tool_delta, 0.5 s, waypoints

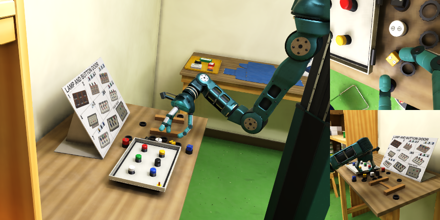R 88 620 1156, -30 87 -39, 54 49 69, 84, tips 0 -88 152, 28 16 152, -27 16 153. Base. Camera 696, 4 42 91, 100 -9 0

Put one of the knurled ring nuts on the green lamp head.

R503497480500500499482t500534501i503502500m497502499 B500500500
